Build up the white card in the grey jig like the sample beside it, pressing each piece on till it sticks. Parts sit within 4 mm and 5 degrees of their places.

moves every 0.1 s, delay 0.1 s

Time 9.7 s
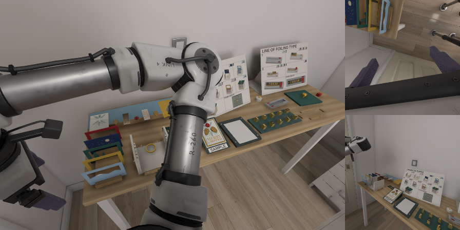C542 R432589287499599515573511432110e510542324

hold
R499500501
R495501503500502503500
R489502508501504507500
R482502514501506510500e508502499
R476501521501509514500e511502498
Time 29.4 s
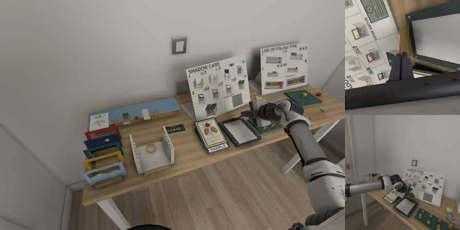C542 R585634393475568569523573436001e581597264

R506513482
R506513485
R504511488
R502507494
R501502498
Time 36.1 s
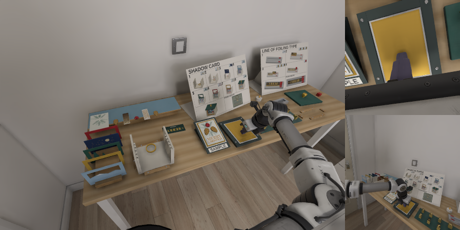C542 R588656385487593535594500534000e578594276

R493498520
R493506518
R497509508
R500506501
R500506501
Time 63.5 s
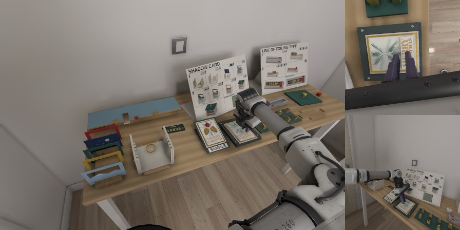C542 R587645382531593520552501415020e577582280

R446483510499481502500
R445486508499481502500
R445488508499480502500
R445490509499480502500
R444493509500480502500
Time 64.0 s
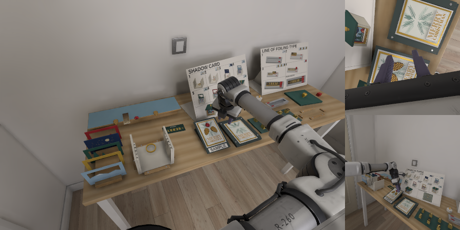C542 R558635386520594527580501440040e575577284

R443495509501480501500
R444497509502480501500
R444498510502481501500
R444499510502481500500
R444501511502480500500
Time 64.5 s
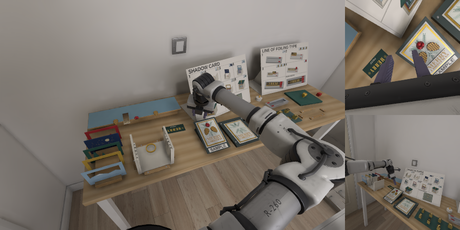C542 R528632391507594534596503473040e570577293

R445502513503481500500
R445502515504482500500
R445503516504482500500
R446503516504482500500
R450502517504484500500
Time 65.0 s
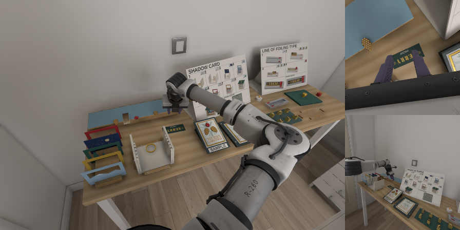C542 R497633398494592540600503508040e560579306

R456502516504486499500
R466502513504489499500
R477501509503493500500
R489500504
R497500501
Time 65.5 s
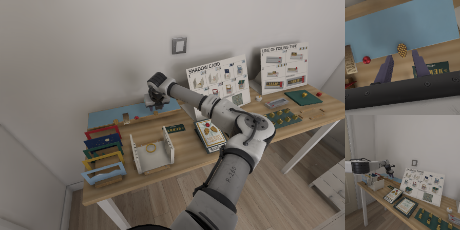C542 R475634405486589543595500531040e549581317

hold
hold
R501508505500499500500
R500516510
R499519511500499500500
R499517510500499500500
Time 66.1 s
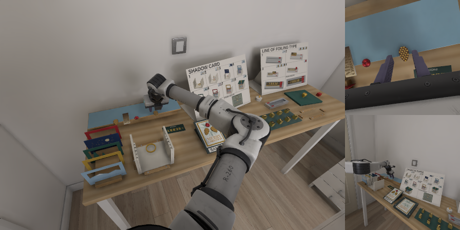C542 R475638408485589543595500533040e547583318

R499514507
R499510504
R499505502
hold
R500501500500500500480
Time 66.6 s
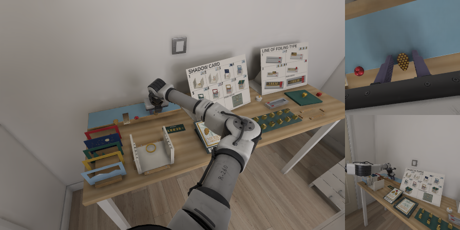C542 R474644411485589543594500534040e545586319

hold
hold
hold
hold
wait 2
R500501500500500500494
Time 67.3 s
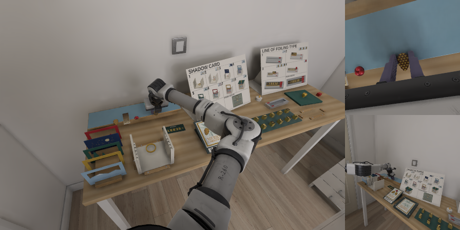C542 R474644411485589543594500534025e545586319

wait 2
R500490500
R504479499
R520476496500497500500
R536480493499494500500
R547484490499493500500
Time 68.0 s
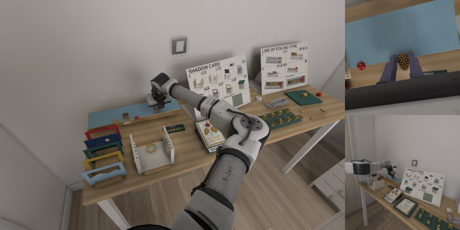C542 R480636410484589542593500536024e548583318

R550487487499493500500
R552490485499493500500
R553493484499493500500e528505469
R552495484500493500500e524509470
R552497484500493500500e521507471
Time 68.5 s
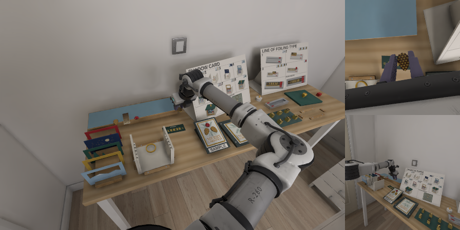C542 R508631402479590539588500548024e563583302

R553499484499493500500
R553501485499493501500
R553504486500493500500
R553505487500493500500
R553506488500493500500
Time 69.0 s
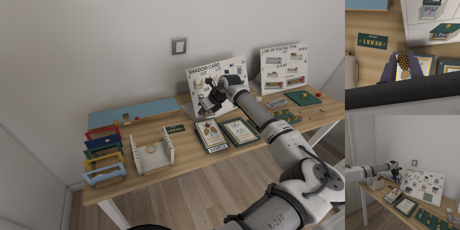C542 R537632394474590536580500559024e573588287

R553509490500492500500
R553512494500492500500
R552515497500492500500
R551517501501492500500
R550519506501493500500
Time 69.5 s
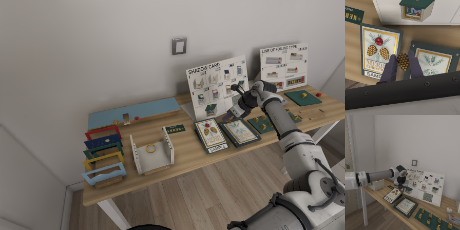C542 R566638391468589531571501571024e575592282

R547520509501494500500
R541520509501494500500
R530516505
R520511501
R510506499
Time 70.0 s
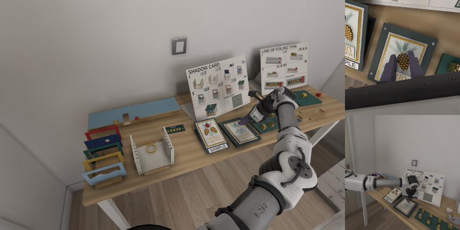C542 R587648394464589529564501577024e567594296

R503502500
hold
hold
R500506500
R501511499
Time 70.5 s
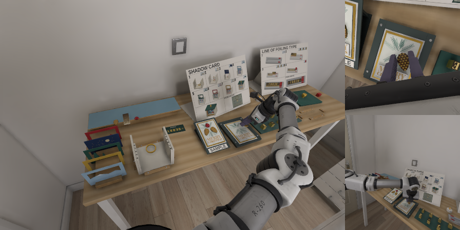C542 R589649394465589529564500577024e566594297

R501514499
R501512499
R500509500
R500506500500500500510
R500503500500500500505
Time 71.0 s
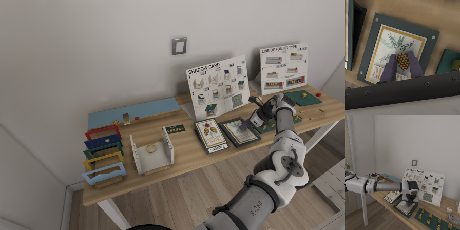C542 R589656393465589529564500577024e566597298

hold
hold
hold
hold
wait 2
R500495500
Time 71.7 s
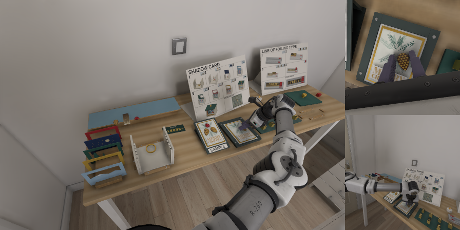C542 R589656393465589529564500577029e565597298

R500491500
R501493500498500498500
R501498500497500496470
R501500500496500495500
R501500499497501496500
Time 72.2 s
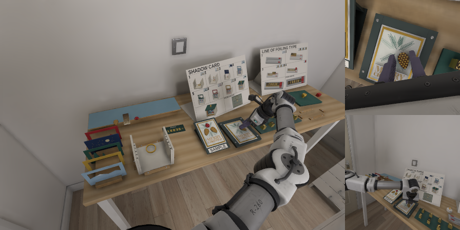C542 R590653393468591527564500577029e565595298

R500501500498500498500
R500503500499500499500
R499504501
R499505500
R499505501
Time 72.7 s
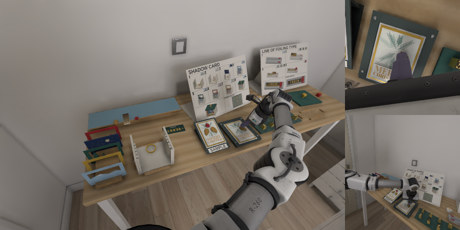C542 R590654393471593524564500577000e565594299

R499505501
R499504501
R500504500
hold
hold
R500494500500501500540
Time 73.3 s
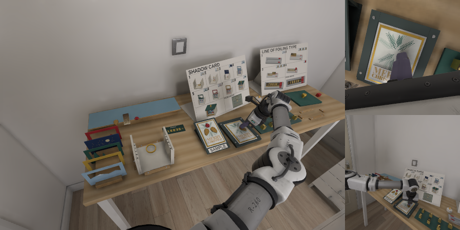C542 R590656394471593524564500577000e565595300

R499484500500502500500
R490473500500504500500
R477470500500506500500
R464475499500506500500
R455481499499505500500
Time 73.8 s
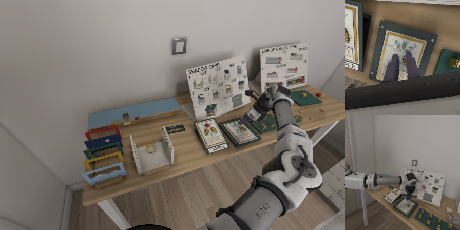C542 R585646394473593526569499573023e569592294

R450485498499504500500
R449485499500504501500
R450484499500504501500
R450484499500504500500
R450486499499504500500
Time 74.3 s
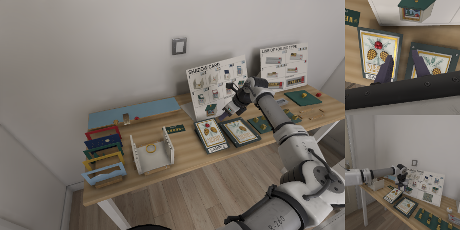C542 R558636393476593528575499566040e574588286

R449486499499504501500
R449487499500504501500
R449487499500504500500
R449488499500505500500
R449490499500505500500e491492515
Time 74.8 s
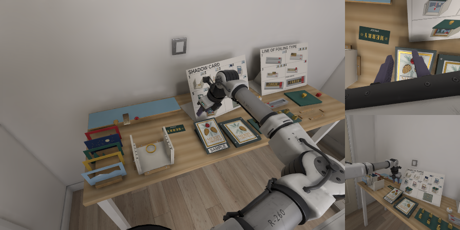C542 R531629392478593530580500560040e572582289

R448491499500504500500e488493519
R448492500500504500500
R448492500500504500500
R448494499500504500500
R448497499500505500500
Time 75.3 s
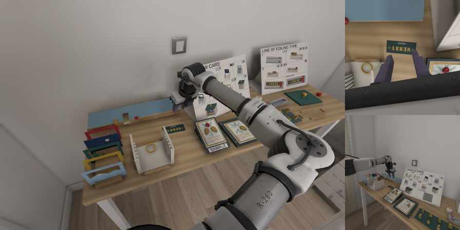C542 R502623392481593532585500553040e565576299

R448498499501505500500
R448500499501504500500
R448501499501504500500
R448504500500504501500
R448506500500505501500
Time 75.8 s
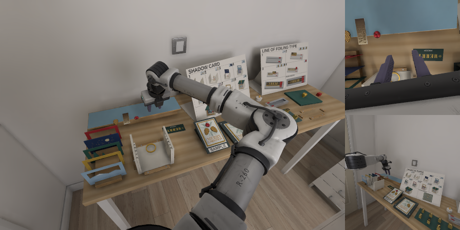C542 R473622391483593534589499546040e552571312

R449508499501505500500
R449510499501504500500
R449513499501504500500e462508523
R450514500501504500500e461509521
R454516499500504500500e463507517
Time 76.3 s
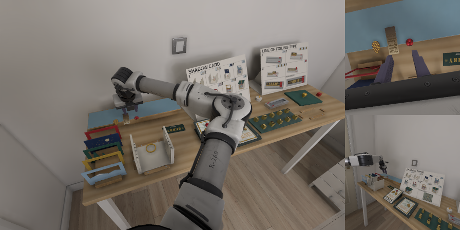C542 R445627390486592536593500538040e533572326

R460515499500503501500
R470511500501502501500
R480508500501502500500
R490504500
hold
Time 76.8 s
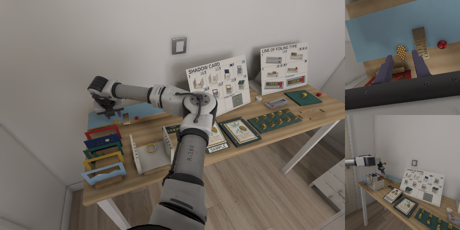C542 R426634389488592537595500533040e517575332

hold
hold
R500509503
R499517506500499500500
R499520508
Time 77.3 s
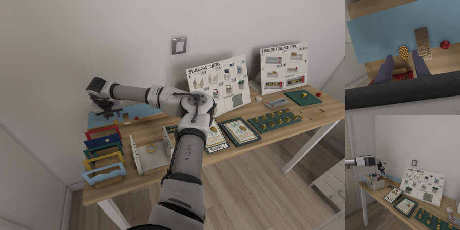C542 R425636390488592537595500532040e516576332

R498517508
R498513506
R499510503
R500505501500500501500
R500502500
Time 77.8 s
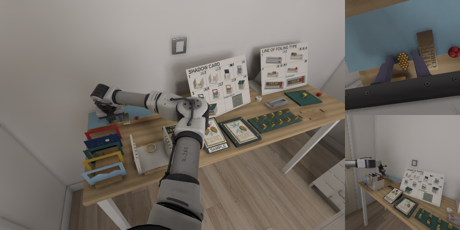C542 R424644393487592537594500533040e513581333

hold
R500501500500500500480
hold
hold
hold
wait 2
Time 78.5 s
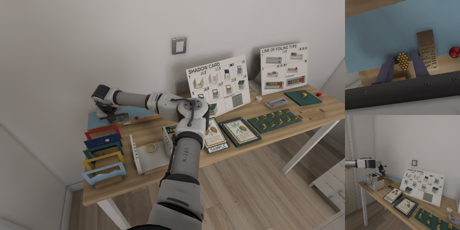C542 R424645393487592537594500533029e514581333

hold
hold
R500501500500500500494
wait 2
R500490500
R503481500
R519482500500502500500
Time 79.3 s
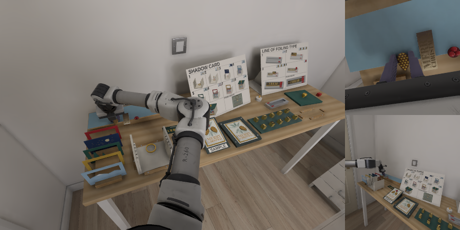C542 R425642393486592537594501533025e514581333

R536489499500503500500
R547495499499504500500
R551498498499504499500
R553498498499505499500
R554497498499505500500
